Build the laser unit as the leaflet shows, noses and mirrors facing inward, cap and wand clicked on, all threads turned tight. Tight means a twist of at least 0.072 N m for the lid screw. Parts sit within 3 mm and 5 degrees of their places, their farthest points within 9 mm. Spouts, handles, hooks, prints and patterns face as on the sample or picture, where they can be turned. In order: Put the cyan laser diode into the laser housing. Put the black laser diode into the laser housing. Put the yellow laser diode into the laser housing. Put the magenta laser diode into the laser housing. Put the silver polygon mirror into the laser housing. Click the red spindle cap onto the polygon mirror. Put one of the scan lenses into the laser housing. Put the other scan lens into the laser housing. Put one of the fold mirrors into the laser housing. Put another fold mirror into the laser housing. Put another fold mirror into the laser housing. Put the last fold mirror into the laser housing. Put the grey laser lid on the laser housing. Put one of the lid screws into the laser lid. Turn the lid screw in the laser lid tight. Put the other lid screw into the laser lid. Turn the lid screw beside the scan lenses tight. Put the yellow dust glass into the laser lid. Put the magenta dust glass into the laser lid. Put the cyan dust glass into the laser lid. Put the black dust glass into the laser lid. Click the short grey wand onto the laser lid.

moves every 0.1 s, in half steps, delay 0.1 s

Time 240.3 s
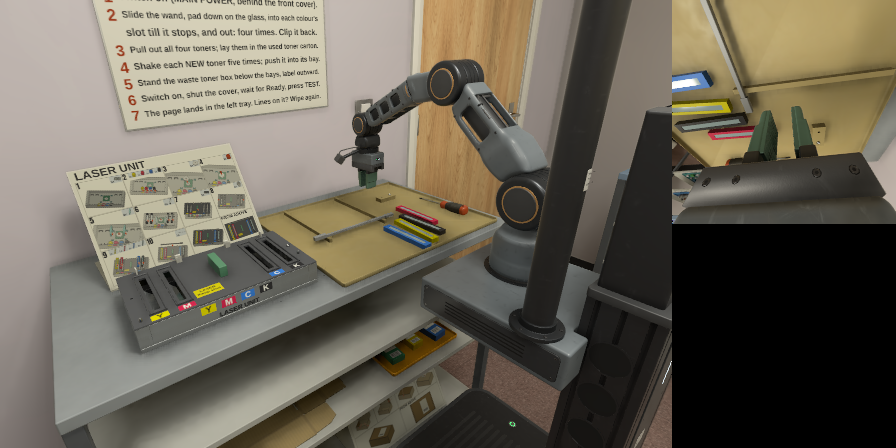C525 R521603546499600500431500572021e565524482

R557500589500450500500
R559502589502450500500
R557508585502452500500
R543526567500462500500
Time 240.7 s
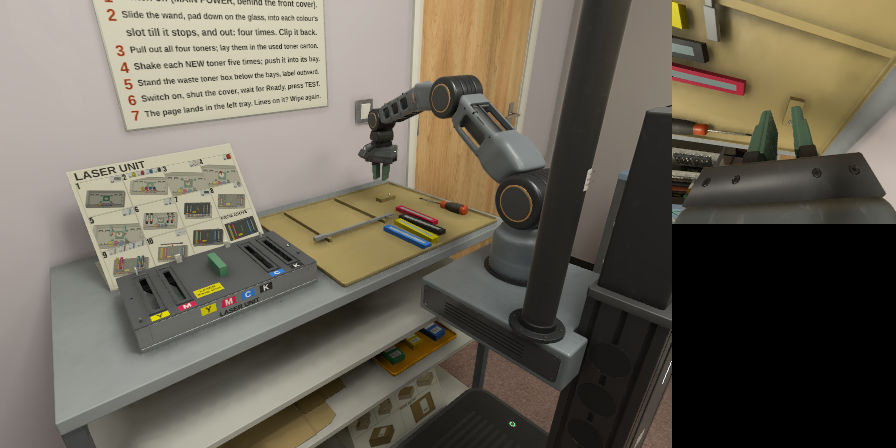C525 R534603566499600500409499542021e569535493

R531546550500472500500
R516556528502486500500
R506556510502496500500
R500538500
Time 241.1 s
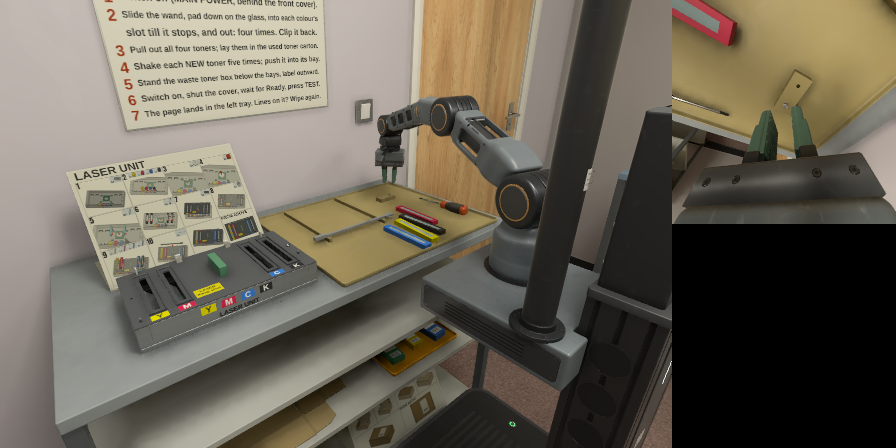C525 R540613575499600500403499526021e570545499

R500516500
hold
hold
hold
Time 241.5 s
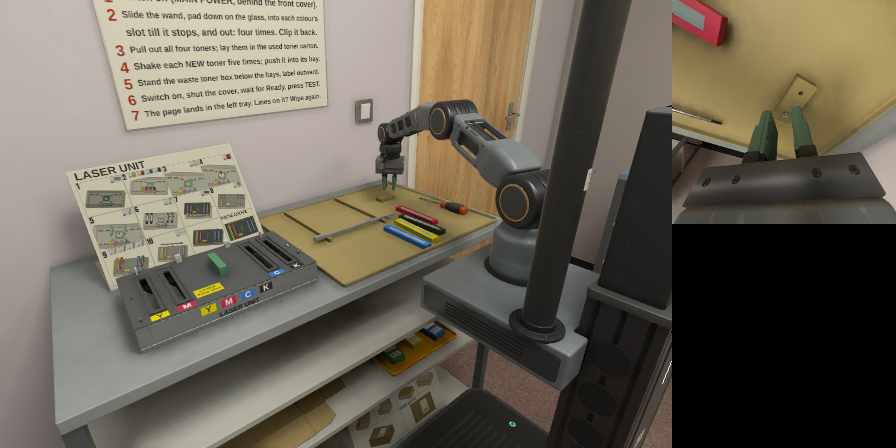C525 R540616575499600500403499526021e570545499

R498506500
R498514500
R500524500
R500530498
R500526498
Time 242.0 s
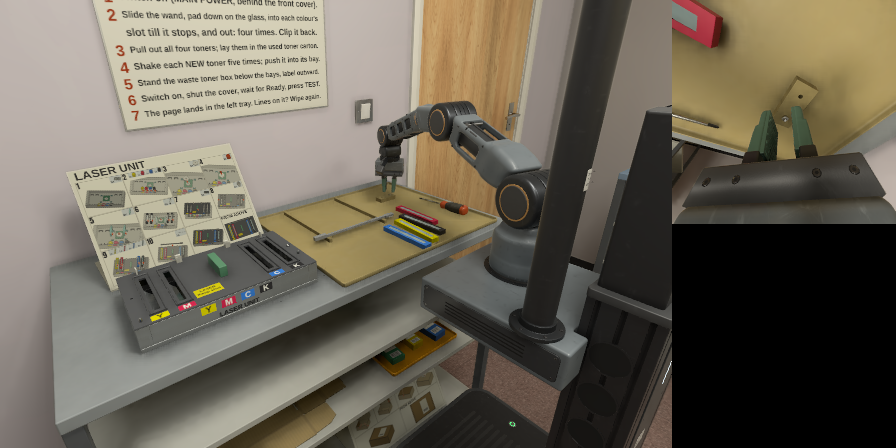C525 R540620575499600500403499526021e570547500

R500518500500498500500
hold
hold
R500498500500500500479
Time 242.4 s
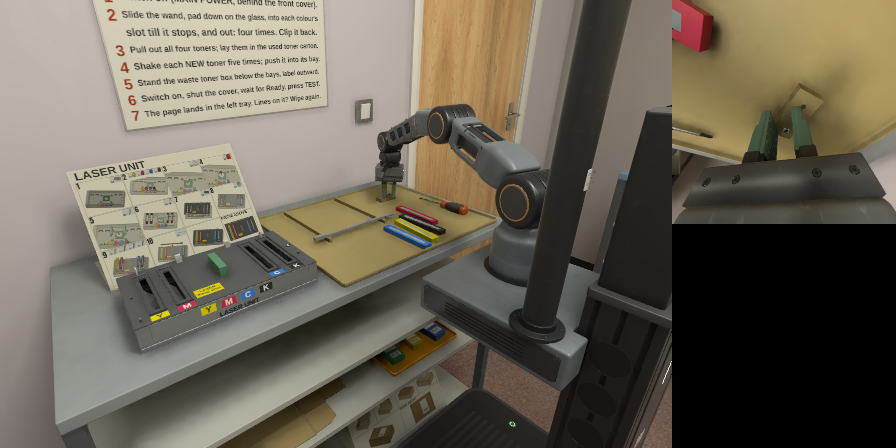C525 R540623575499600500403499525021e569548500

hold
R500500500
hold
hold
hold
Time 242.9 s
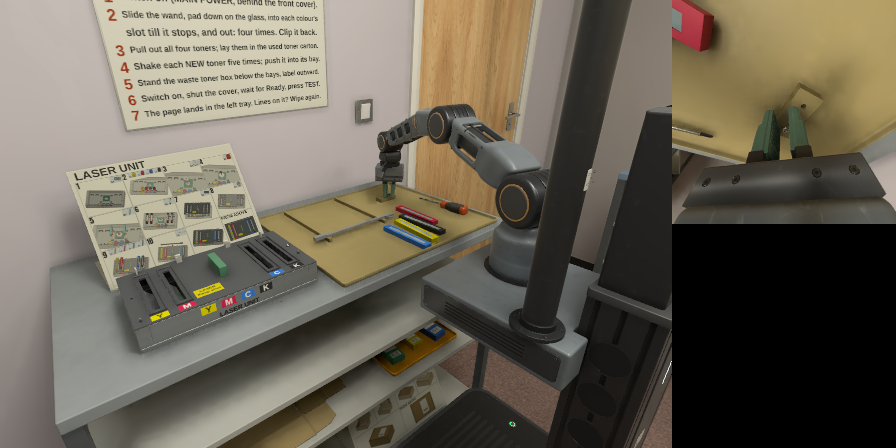C525 R540623575499600500403499525008e569548500

hold
hold
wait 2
R500488500
R500472498
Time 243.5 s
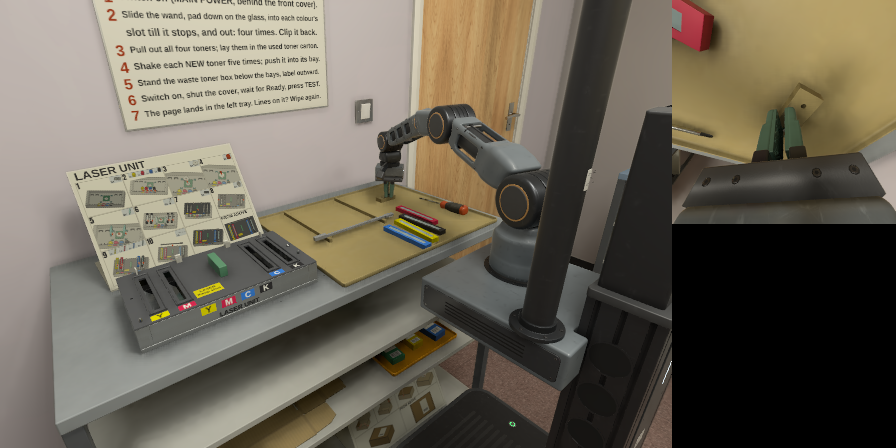C525 R540622575499600500403499525007e570548500

R498448494
R496432482500498500500
R489436454500492500500
R485456424500486500500
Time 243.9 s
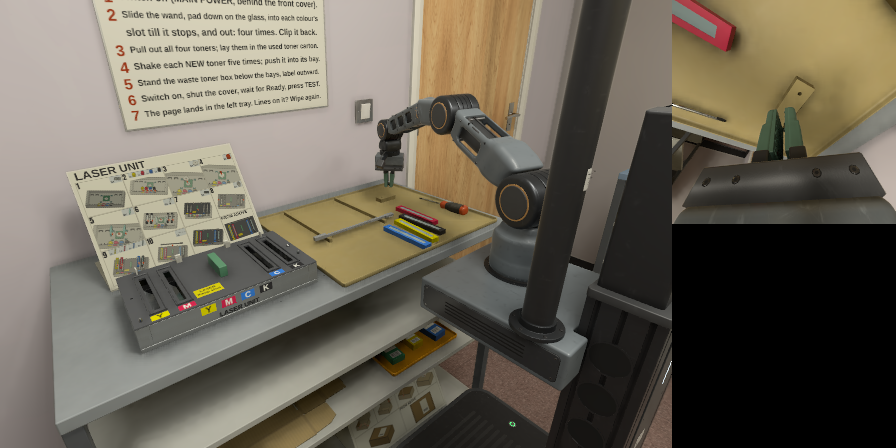C525 R539610570499600500403499523007e570537495

R479470402500482498500
R478478394498480498500
R478482392498480500500
R476482390498480500500
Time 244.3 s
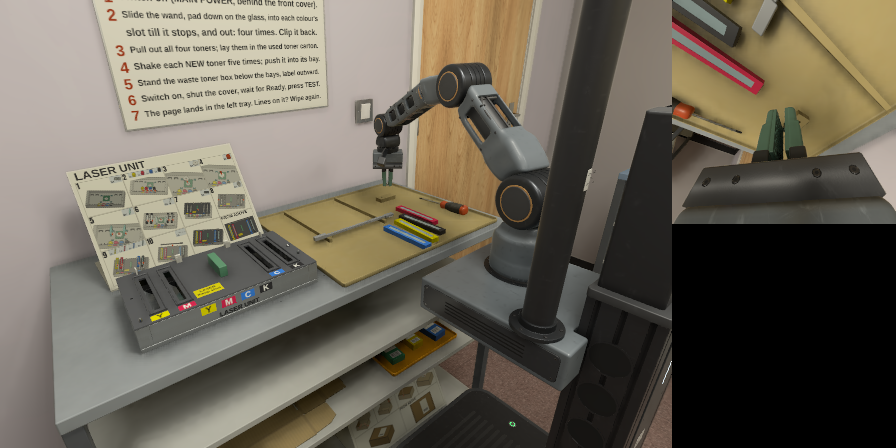C525 R534605548500600500400500509007e570520480

R476482388500480500500
R476482392500480500500
R476482392498480500500
R476482392498480500500
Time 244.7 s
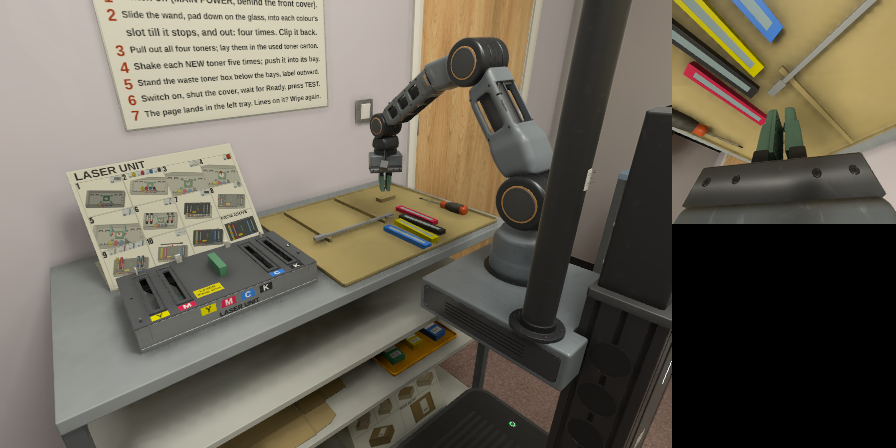C525 R529601524500600501400500493007e572509464

R478484394498480500500
R479484402498482500500
R483488428498486500500
R489492458498492500500
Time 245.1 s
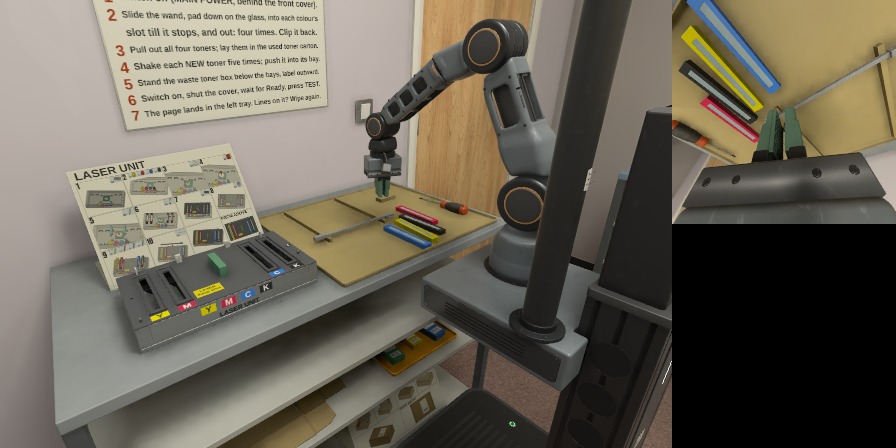C525 R525597504500600500402500480007e576503453

R496496482
hold
hold
hold
B499500502
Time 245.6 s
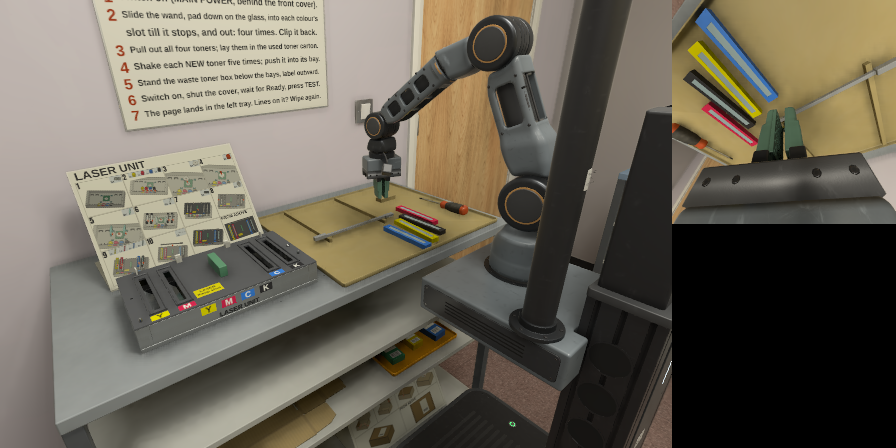C525 R525597501500600500402500479007e576502451

B498500507
B495500515
B492500524
R498500498 B489500532
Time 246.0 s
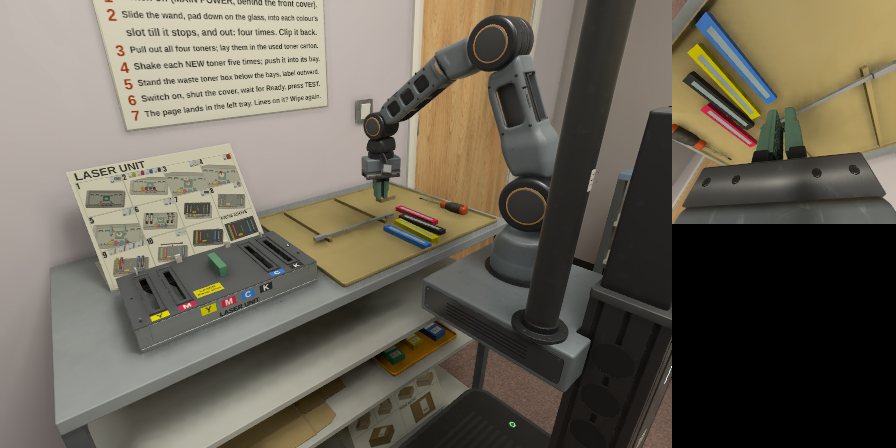C525 R523597498500600499403500477007e576502449

R498500498502498500500 B486500539
B484499546
B482499552
B480499557
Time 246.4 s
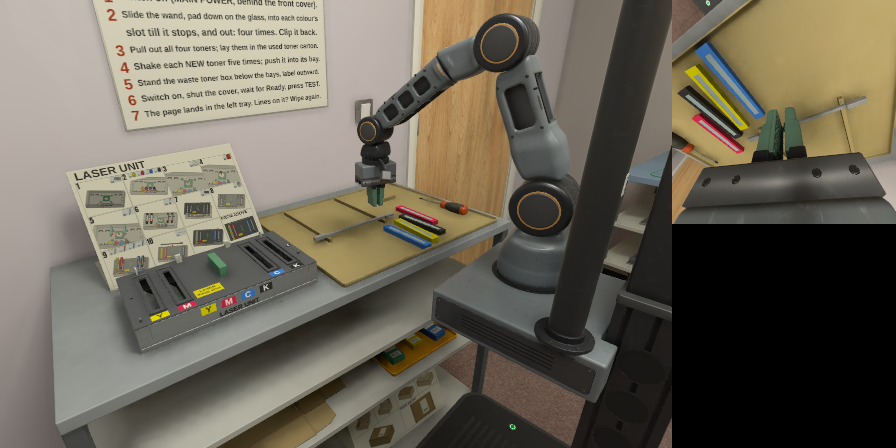C525 R518597482500600500407500464007e577502439

B478499562
B476498568
R500500498 B474498572
B472498576
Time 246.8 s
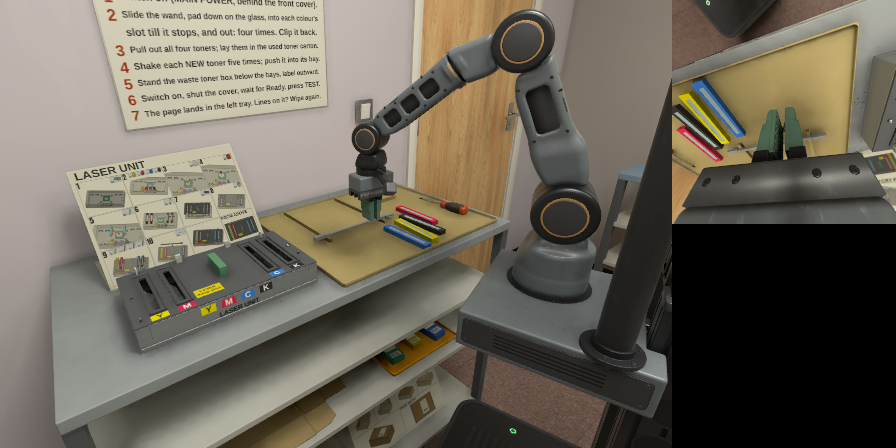C525 R514597456500600500416500446007e580502425

B472498578
B472498581
B471498582
B471498581
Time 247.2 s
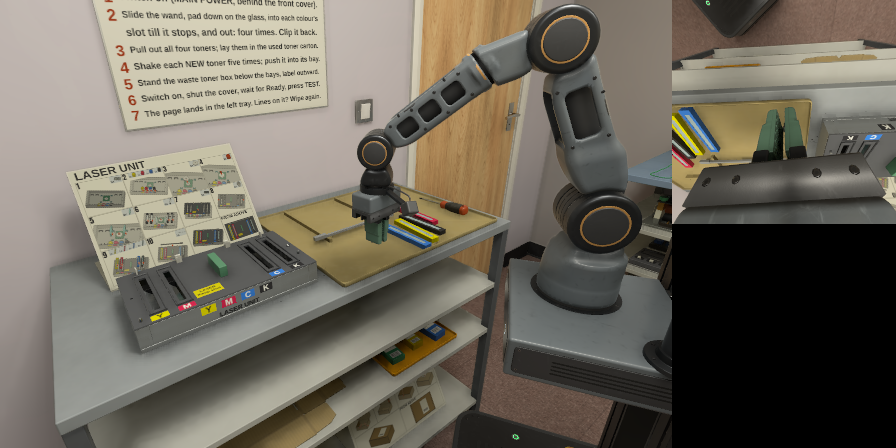C525 R516597424500600500431500427007e588502410

B471497582
B471497583
B471497580
B472498575
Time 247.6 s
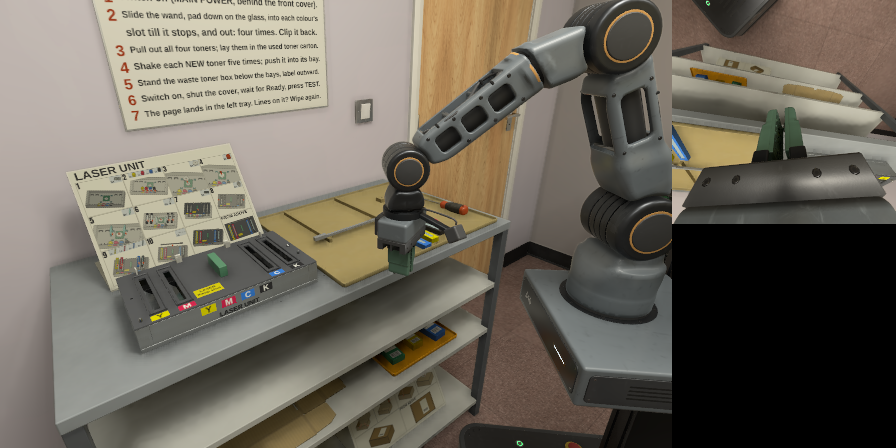C525 R527597392500600500452500412007e600502397

B473498572
B475498570
B477498566
B479498560
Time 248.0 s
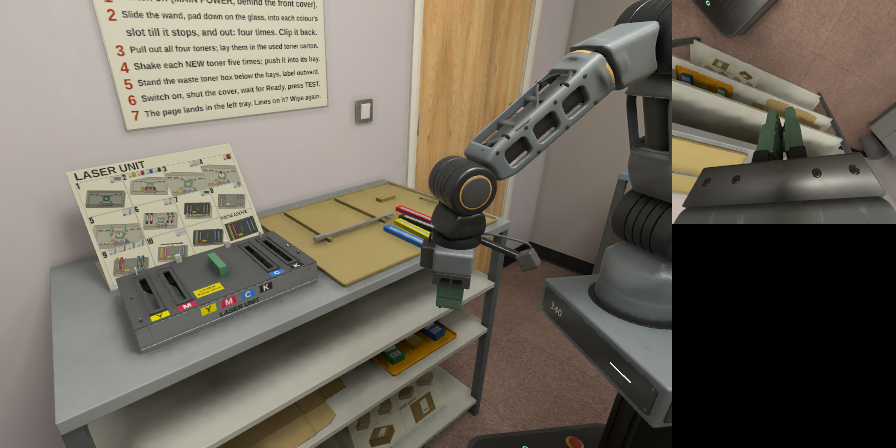C525 R543597367500600500472500404007e613502388

B481498553
B483499547
B485499541
R498500502 B487499535
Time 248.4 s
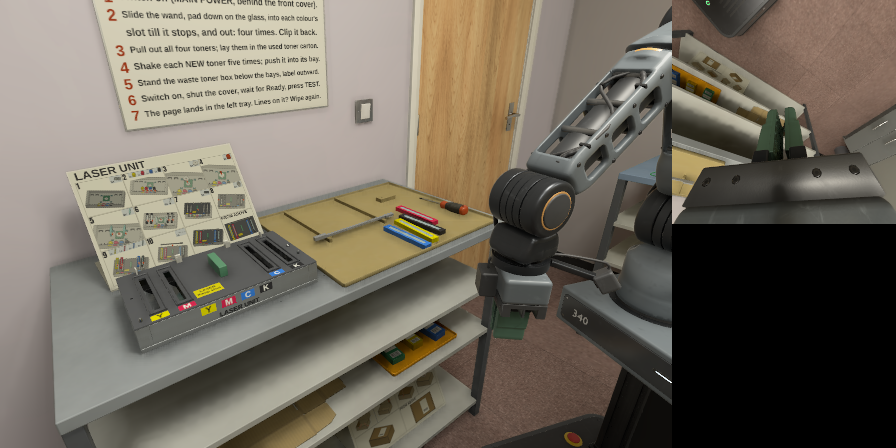C525 R557597352500600500488500401007e623502384

B490499528
B493499520
B496499512
R498500502 B500499506
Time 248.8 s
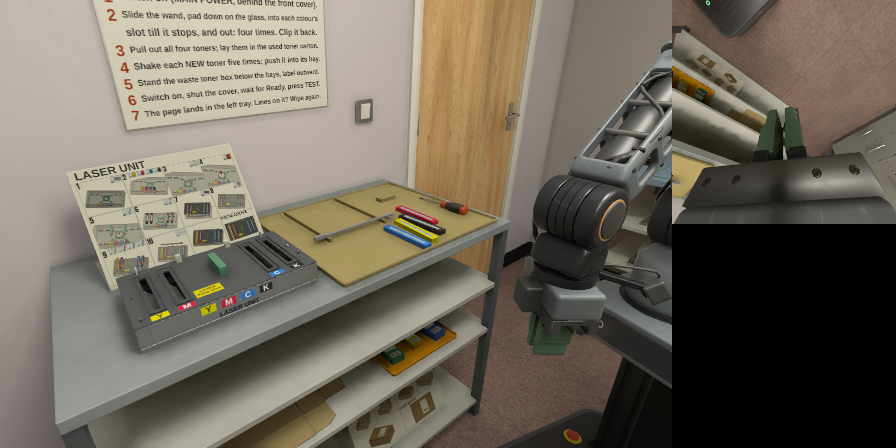C525 R565597346500600500495500400007e627502383

B508499506
B519499511
B532500520
R498502498 B543501530
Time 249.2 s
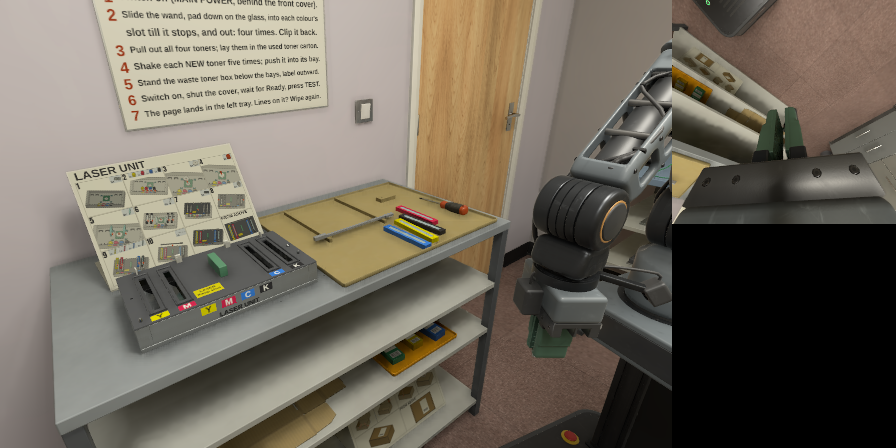C525 R560597343499600500496500400007e620502379

B552501535
B558502535
B562502537
R500500498 B563503537
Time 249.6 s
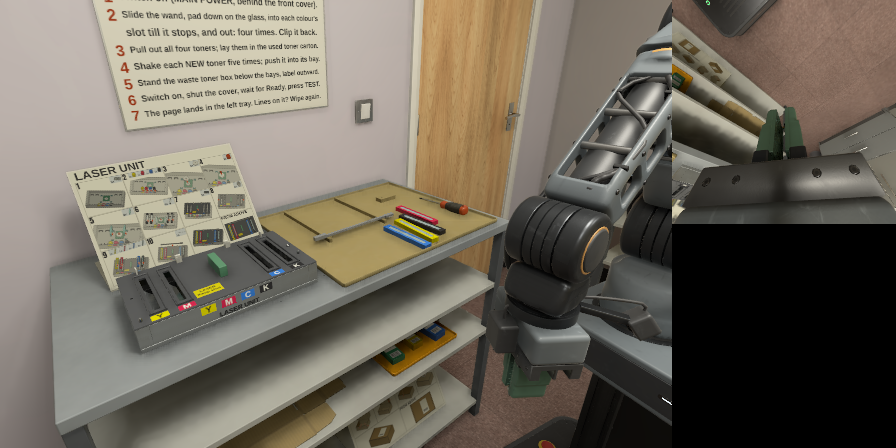C525 R545597325500600500505500400007e600502365

B562503536
B557503533
B550502527
B541502521
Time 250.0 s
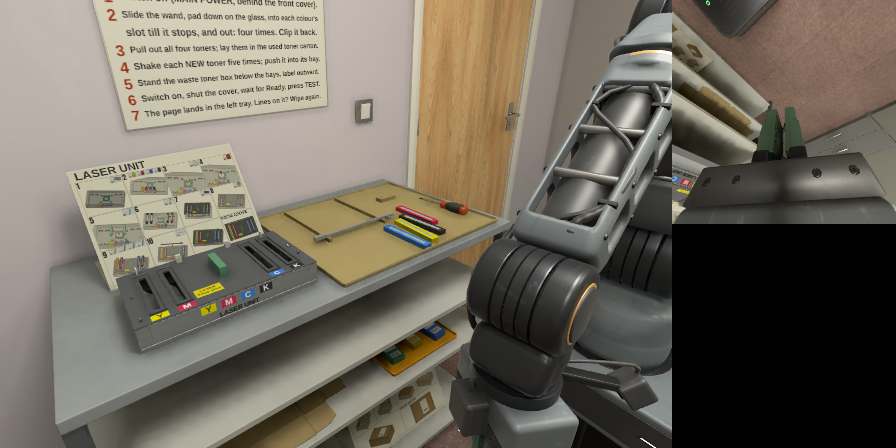C525 R529597302500600500515500401007e581502349

B531502515
R500498502500502500500 B517501508
hold
hold
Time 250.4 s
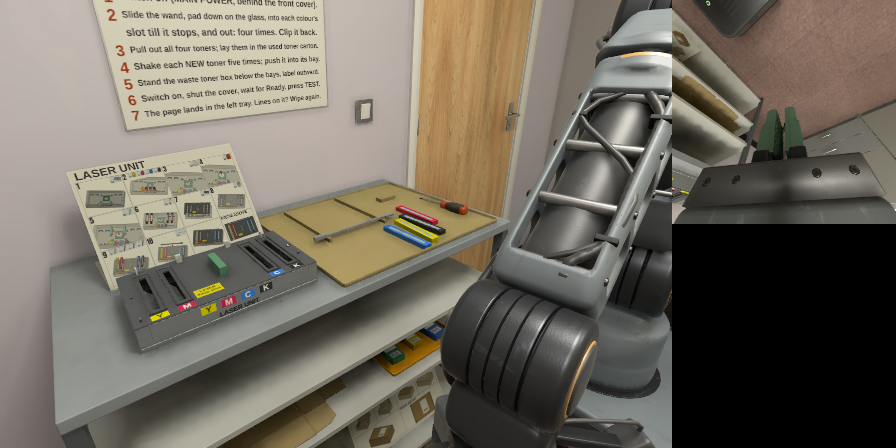C525 R523597292500600500518500402007e575502343

hold
hold
hold
hold
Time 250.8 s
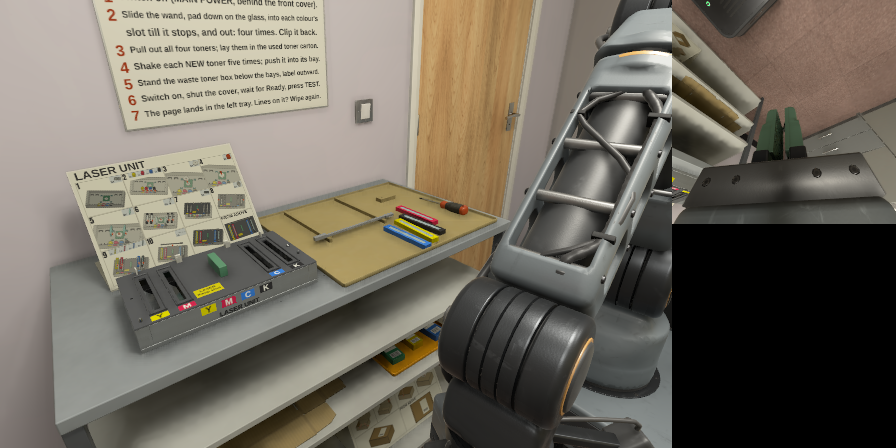C525 R523597293500600500518500402007e575502343

hold
B500500500
B501500498
B502500492
B504500484
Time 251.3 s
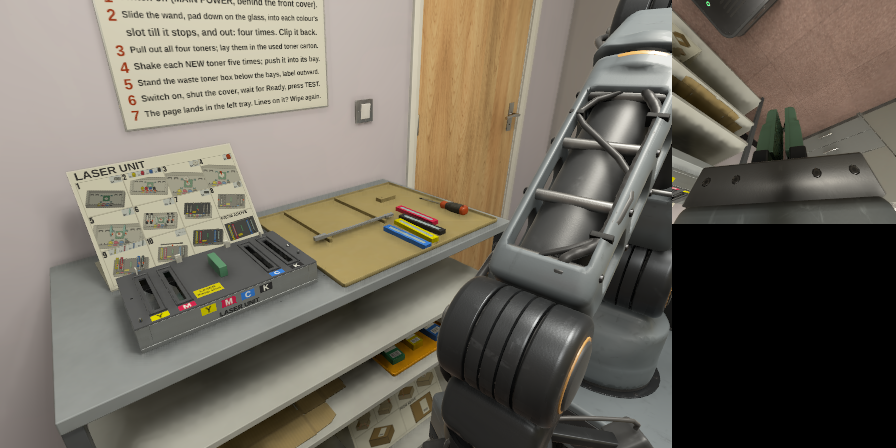C525 R522597293500600500517500402007e574502343

B506500476
B509500470
R498500502 B510500464
B512500458
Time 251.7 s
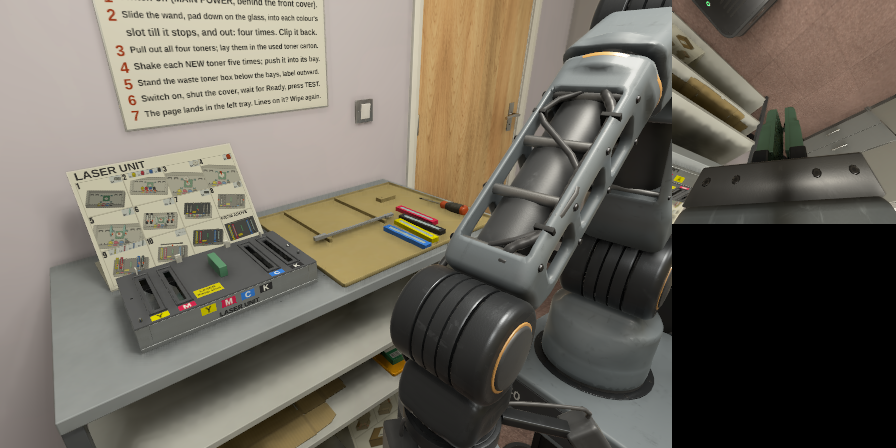C525 R513597299500600500509500400007e569502344

B513499451
B515499446
B517499441
B518499437
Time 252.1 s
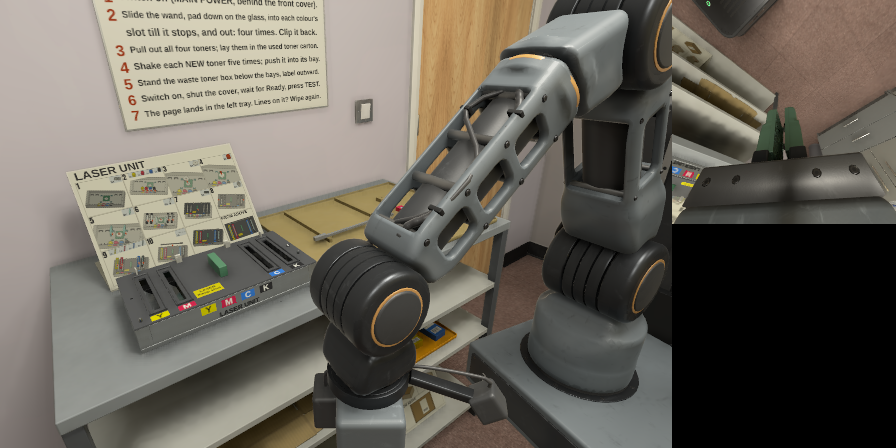C525 R497597312500600500493500400007e560502347

B519499431
B520498427
B521498424
R500500502 B522498421
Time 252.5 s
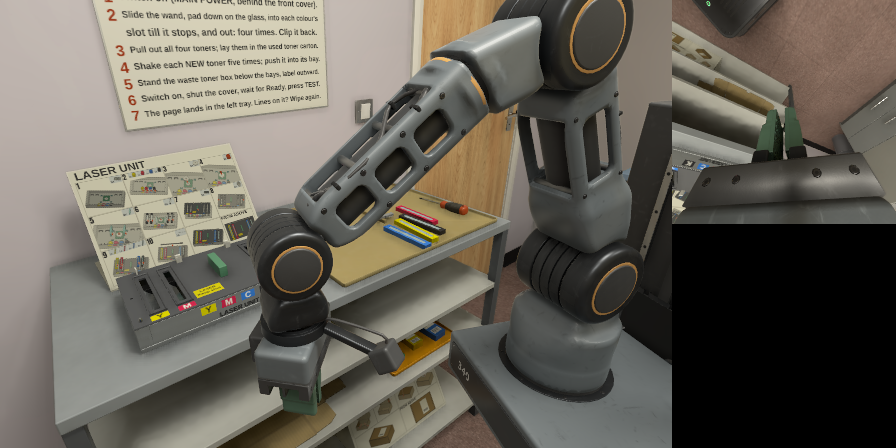C525 R479597333500600500472500404007e548502354

B523498420
B523498418
B524498416
B524498414
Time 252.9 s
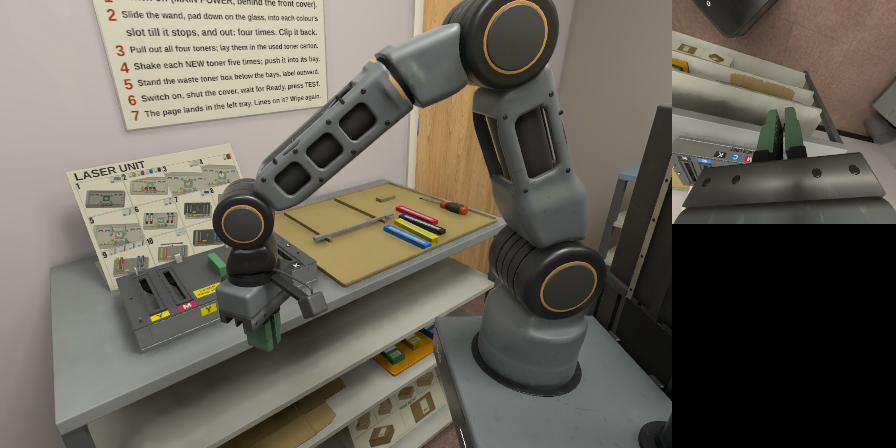C525 R465597361500600500449500414007e537502364

B524498416
B524498415
B523498417
B523498418
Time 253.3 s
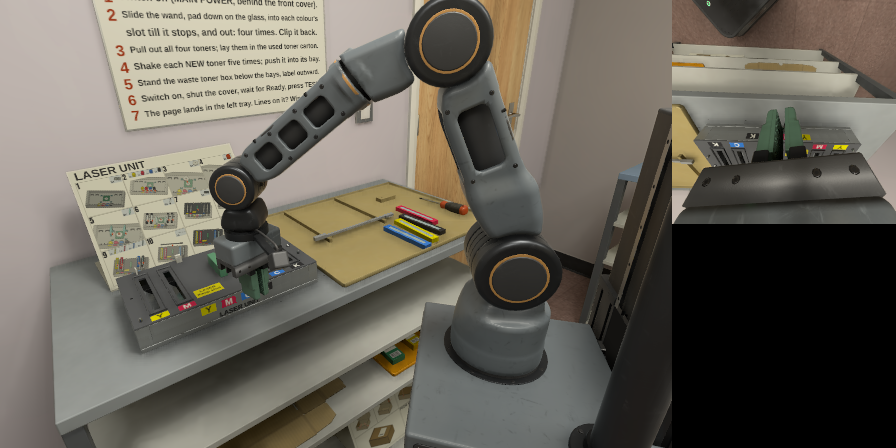C525 R457597392500600500429500430007e528502378

B523498421
B522498425
B520498428
B520498431
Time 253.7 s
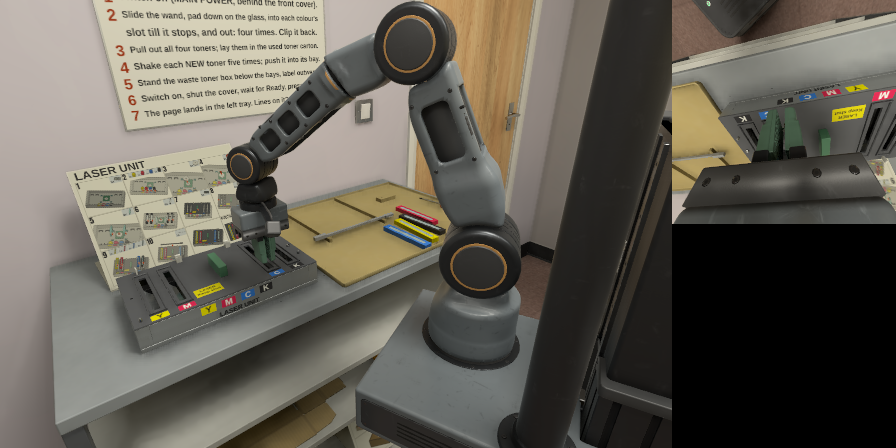C525 R458597422500600500414500448007e523502391

B519498435
B517498440
B515498446
R500498498 B514498451
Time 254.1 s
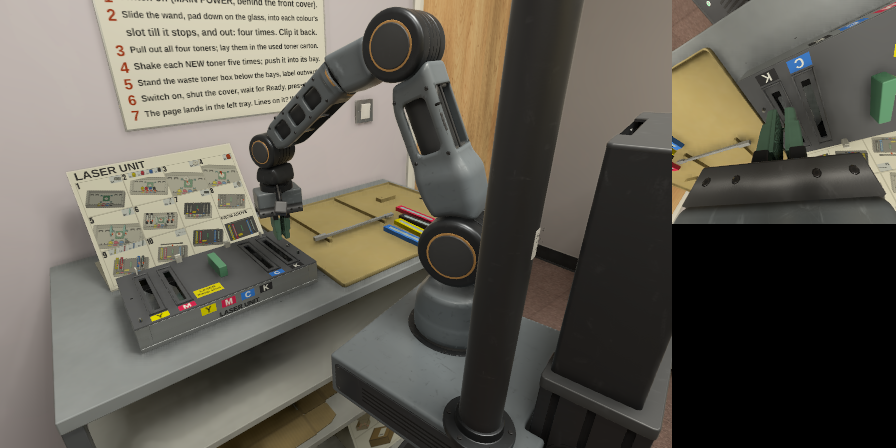C525 R464597446500600500406500465007e522502403

B513498456
B511499463
B509499469
B507499475
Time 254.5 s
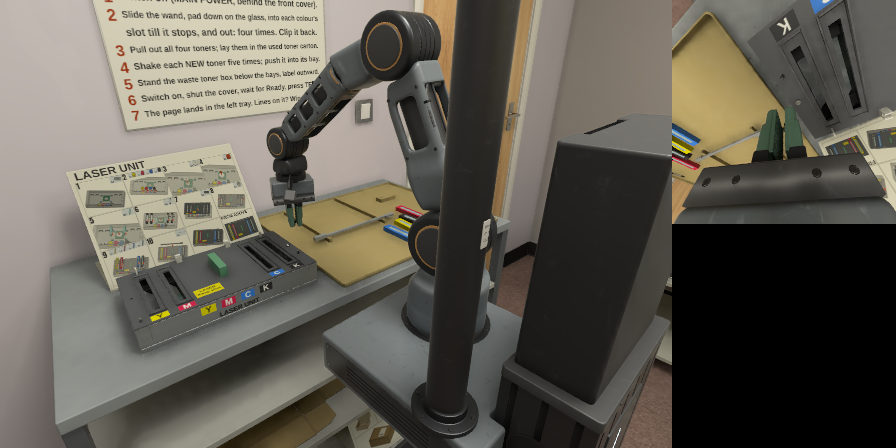C525 R469597460500600500403500477007e522502410

B505499479
B503499487
R498500498
R498500498
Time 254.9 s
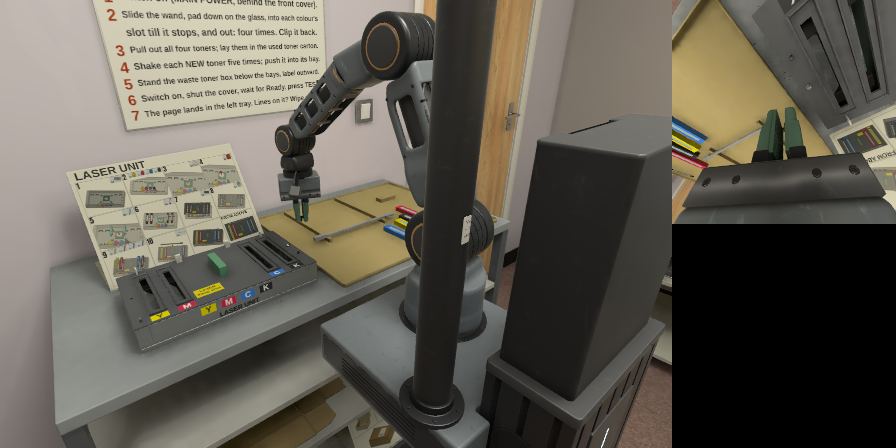C525 R471597464500600500402500481007e522502413

hold
hold
hold
R488500490500496500500 B500500500
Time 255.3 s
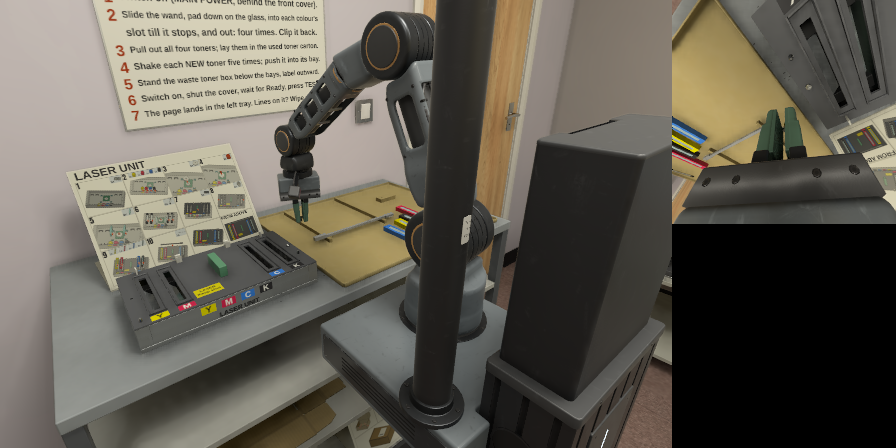C525 R471597464500600500402500481007e522502413

R470500478500490500500
R445502461500482500500
R427504447500474500500
R415504439500470500500
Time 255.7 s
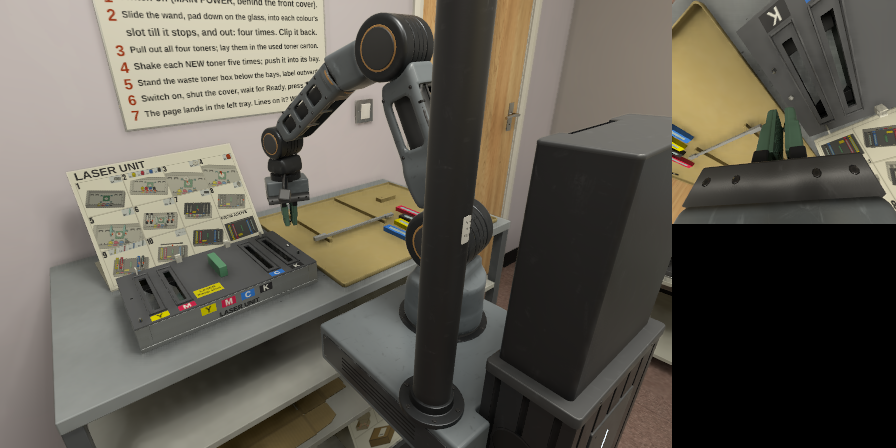C525 R460597456500600500405500468007e518503412

R411502437500470502500
R409504433498470502500
R409504433498468500500
R409504435500468500500
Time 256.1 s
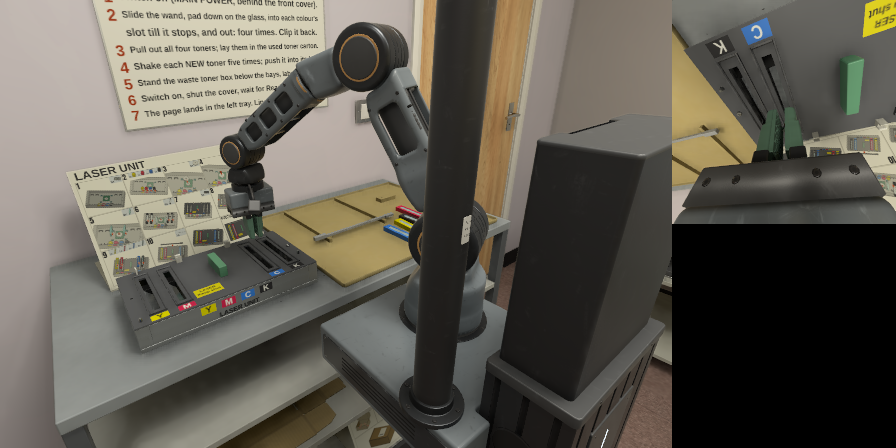C525 R441598441500600500415500447007e507507409

R409504435500470502500
R409504433498468502500
R409504433498468500500
R409504433500470500500
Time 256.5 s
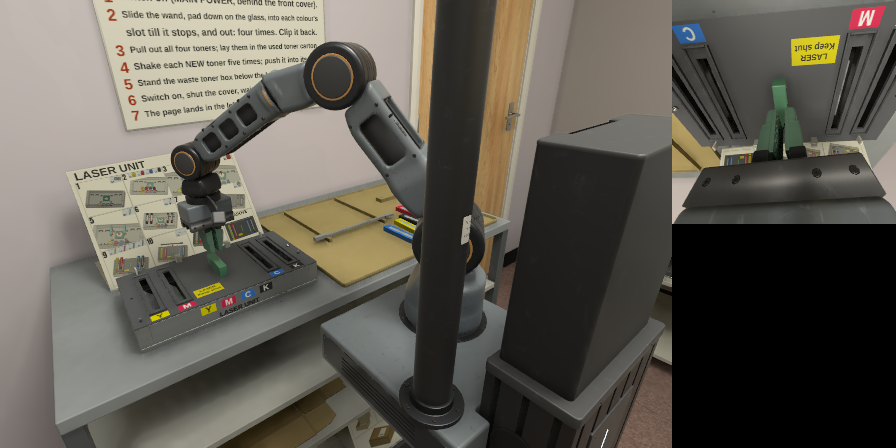C525 R421599427500600500430500428007e495514406

R409504433500470502500
R409504435500468502500
R411504437498468502500
R421514443498474502500
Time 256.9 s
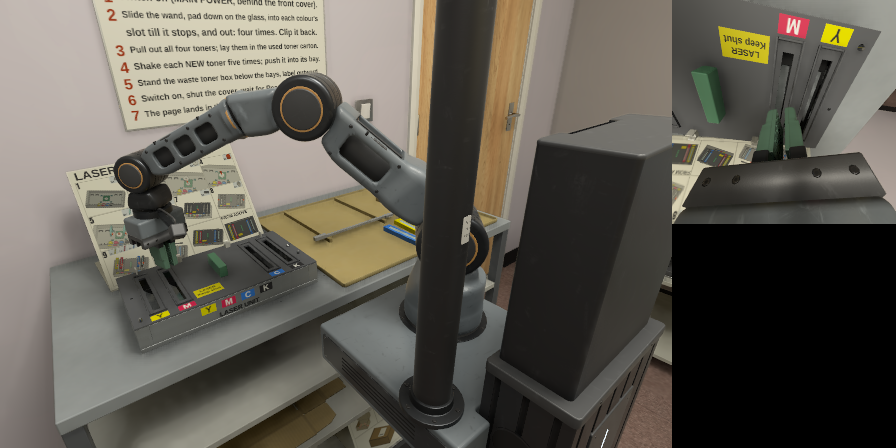C525 R401600412500600500449500414007e482526401

R437526455500480502500
R460538473500486500500
R480542488500492500500
R494528498
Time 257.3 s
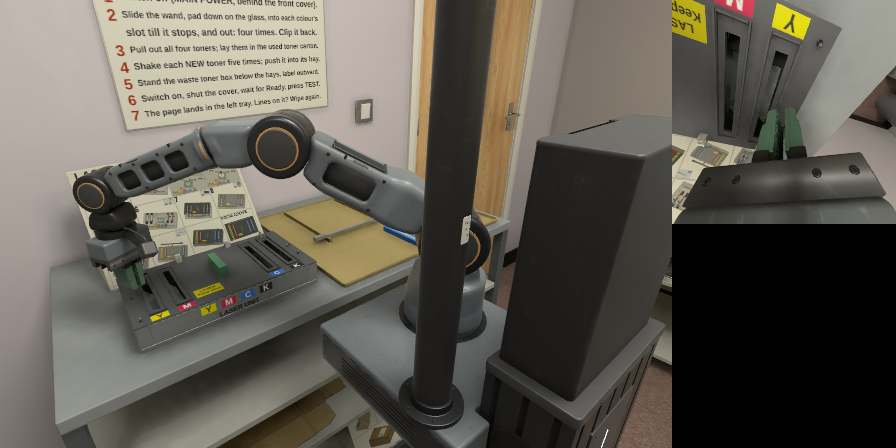C525 R392607405500600500459500409007e474537399

R500512500
hold
hold
hold
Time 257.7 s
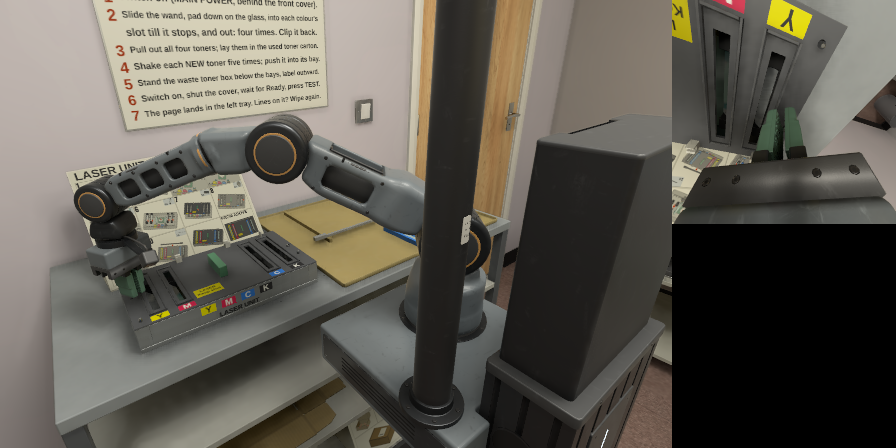C525 R392609405500600500459500409007e473538399

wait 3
R502504500
R502510500
R502514500
R502516498
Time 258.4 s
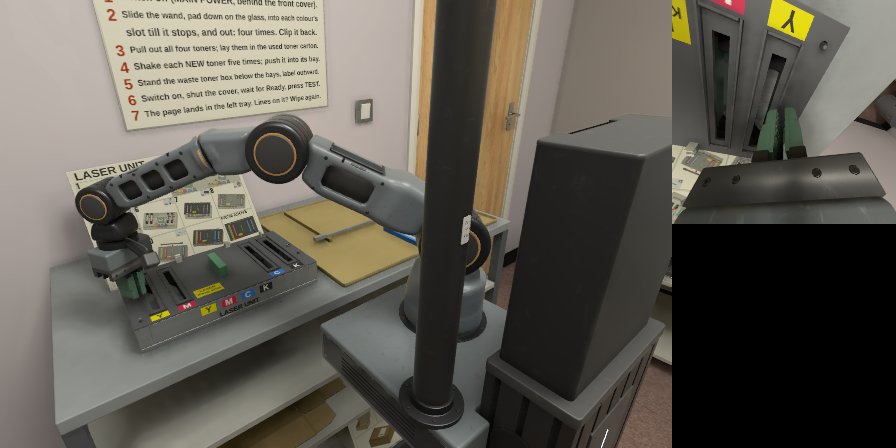C525 R392610405500600500459500409007e473538399

R500510498
R500506500
hold
hold
R496500496500550500500
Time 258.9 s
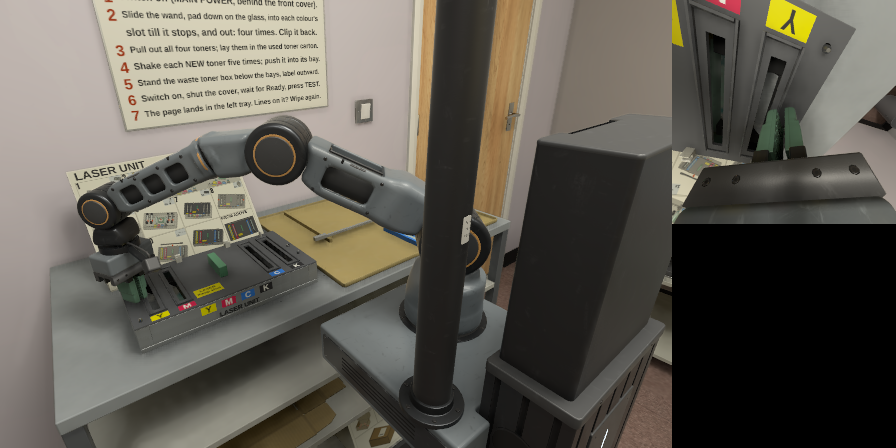C525 R392612405500600500459500409007e473538399

R492498492500598500500
R490498492500614500500
R488498494500616500500
R488498496500616502500
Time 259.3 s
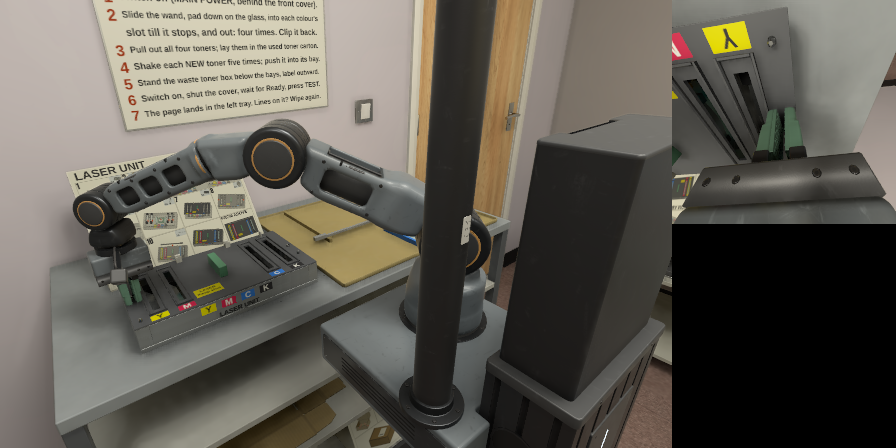C525 R390612404500600500411500455007e472541398

R486498500500618502500
R486498502500616500500
R488498506500616500500
R490498508500616502500
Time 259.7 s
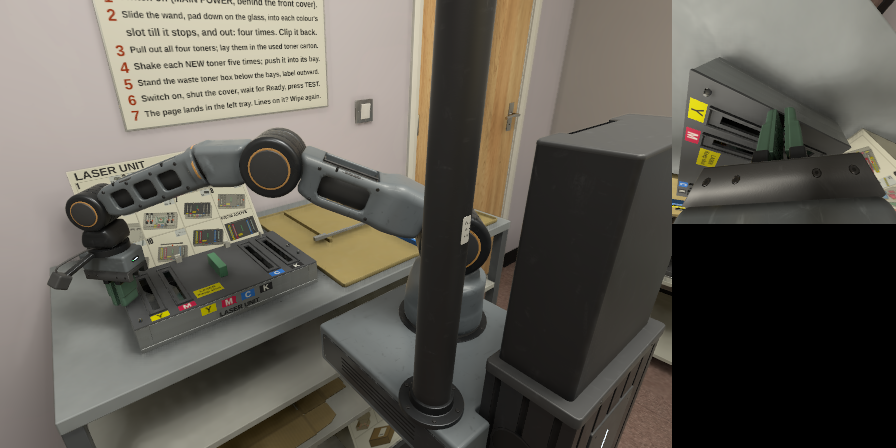C525 R388612403500600500409500541007e470545398

R490498510500616500500
R494498512500618500500
R496498514500618500500
R500498514500616500500
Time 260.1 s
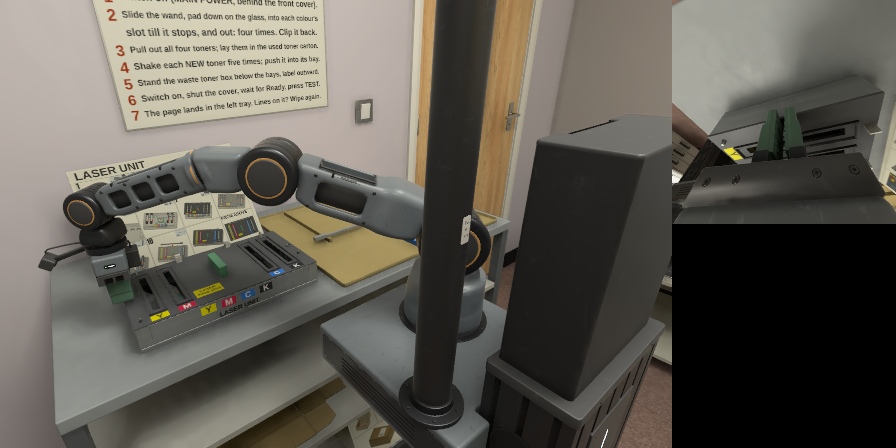C525 R386612406500600499474500597007e469548399

R502498514500616500500
R504498512500616500500
R508498512500616500500
R510498510500614500500
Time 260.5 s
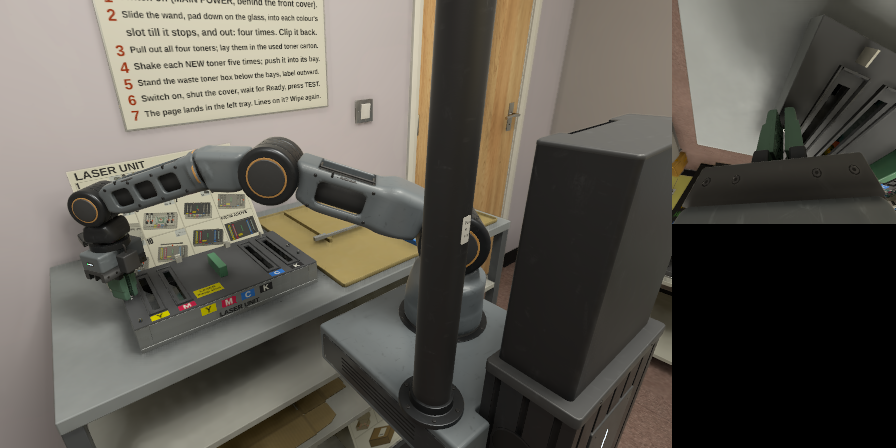C525 R386612408499600499558501582007e470546400

R512498508500616500500
R512498504500618500500
R514498502500618500500
R512498498500616500500
